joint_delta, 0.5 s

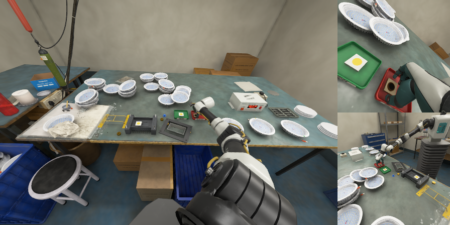R joints 13 59 59 43 -47 26, 401 -746 24, 1 -1 -100, 70 -71 1, 33, tips 15 14 125, 15 80 125, 6 44 74, -10 41 65, -21 40 59. Torso joints 296. Base. Head -45 38. Camera 88 -68 643, 51 -55 -66, -70 -71 5

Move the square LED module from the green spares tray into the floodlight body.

R566469586411383560501t500500500i500500500m500500500r500499500l500499501 B500500500
